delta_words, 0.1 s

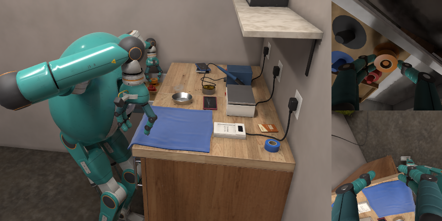R -92 439 710, 0 100 -1, -90 0 43, 50, tips 0 -34 145, 12 33 146, -12 33 146. L -86 705 1760, 8 98 -20, 93 0 36, 43, tips 0 30 145, 12 -30 146, -12 -30 147. Base. Camera 757, -1 47 88, 100 1 0

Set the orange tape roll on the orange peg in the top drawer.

R open 1t500500500i500500500m500500500 L down 13 tipaway 0 close 15t500488497i500510498m500510498
